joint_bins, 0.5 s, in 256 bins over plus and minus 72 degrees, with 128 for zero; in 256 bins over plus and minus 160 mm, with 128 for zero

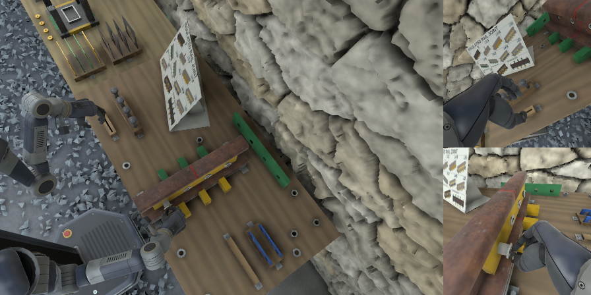R joints 24 -2 -5 98 43 -68 -9, 456 -166 88, 4 62 -79, 100 -6 0, 0, tips 15 37 123, 16 55 124, 7 43 73, -10 40 65, -21 39 59. L joints -40 13 62 133 3 -105 -23, 382 252 223, 0 0 -100, -100 0 0, 32, tips 15 -23 124, 23 -70 125, 7 -71 125, -10 -40 66, -21 -39 59. Torso joints 669. Base. Camera 422 -441 1286, 27 30 -91, 83 -56 7

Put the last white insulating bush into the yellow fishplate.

124 126 124 130 125 133 133 12 128 126 129 127 131 129 128 128 128 128 128 128 128 128 128 128 128 128 128 128 128 128 86 128 128 128 128 128 128 128 128 128 128 128 128 128 128 128 128 128 128 128
